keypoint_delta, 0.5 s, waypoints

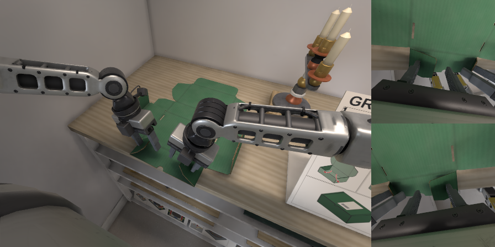R -6 428 245, -25 96 13, 85 28 -45, 63. L -116 428 303, 24 96 -13, 85 -28 -45, 63. Base. Head 24 48. Camera 475, 0 74 67, 100 0 0

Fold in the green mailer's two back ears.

R556425529526524488563493468 L493425563474525515438494534 E499500
